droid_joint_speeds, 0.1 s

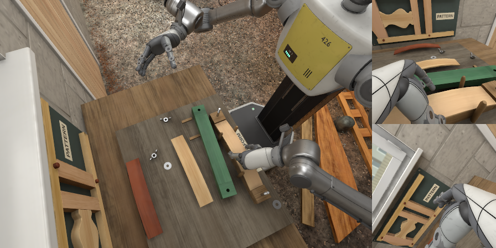R joints 32 43 -4 121 -133 61 -66, 637 -137 334, 43 90 -10, 85 -44 -28, 104, tips 9 -10 133, 25 112 135, 7 113 135, -11 113 131. L joints 20 74 -27 135 -126 51 -105, 445 183 108, -1 -53 -85, -100 -1 1, 38, tips 12 -12 134, 16 -84 135, 7 -49 68, -12 -46 60. Torso joints 688. Base. Camera 719 318 835, -16 -40 -90, -92 39 -1

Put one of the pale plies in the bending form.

[0.00, 0.00, 0.00, 0.00, 0.00, 0.00, 0.00, 0.00, 0.000, 0.000, 0.000, 0.000, 0.000, 0.000, 0.000, 0.000, 0.000, 0.000, 0.000, 0.000, 0.44, -0.17, -0.14, -0.49, 0.33, 0.06, -0.33, 0.52, -0.001, 0.026, 0.000, 0.000, -0.042, 0.000, 0.000, 0.010, 0.036, 0.005, 0.015, 0.031, -0.001, 0.000, 0.000, 0.00]
